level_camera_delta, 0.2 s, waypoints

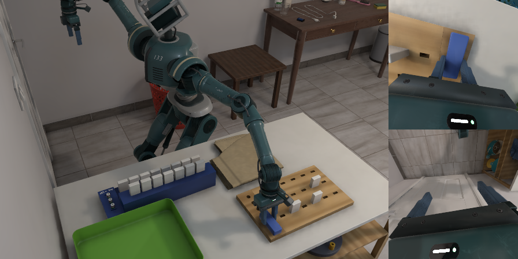R -575 724 1665, 0 100 0, 56 0 -83, 110. L 285 1098 878, 7 98 -16, -90 -1 -44, 35. Base. Camera 1141, 0 61 79, 100 0 0

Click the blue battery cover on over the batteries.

L499499500500500500465 B500500500
